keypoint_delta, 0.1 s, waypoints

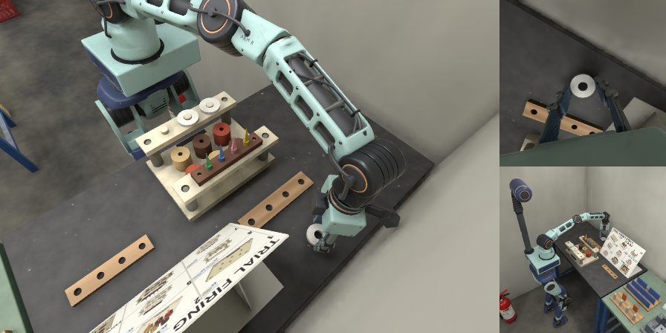R 181 587 198, 0 100 0, -12 0 -99, 54. Base. Camera 628, 2 84 54, 100 -3 0

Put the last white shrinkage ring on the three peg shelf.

R498431501498499491501499509 B500500500
